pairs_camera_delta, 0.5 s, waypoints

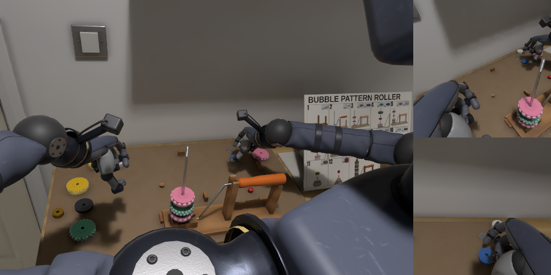R 87 45 984, -54 64 56, 17 -56 81, 44, tips 15 6 121, 15 87 122, 6 44 74, -10 41 66, -21 40 59. L -169 82 644, 35 74 57, 7 59 -81, 26, tips 17 -18 107, 16 -76 108, 6 -43 74, -10 -40 66, -21 -39 60. Base. Camera 670, 11 -81 -58

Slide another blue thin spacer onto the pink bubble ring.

R: position x=+35 y=-3 z=+42 rotation rx=-0.8 ry=+3.8 rz=+3.3 thumb thumb_x=+0 thumb_y=+0 thumb_z=+0 middle middle_x=+0 middle_y=+0 middle_z=+0 ring ring_x=+0 ring_y=+0 ring_z=-1 little little_x=-1 little_y=+0 little_z=+0 | L: position x=+0 y=+0 z=+0 grip=+1 thumb thumb_x=+0 thumb_y=+0 thumb_z=+0 index index_x=-1 index_y=-1 index_z=+0 middle middle_x=+0 middle_y=+0 middle_z=+0 ring ring_x=+0 ring_y=+0 ring_z=+0 little little_x=-1 little_y=+0 little_z=-1 | base forward=+0 left=+0 turn_left=+0.0
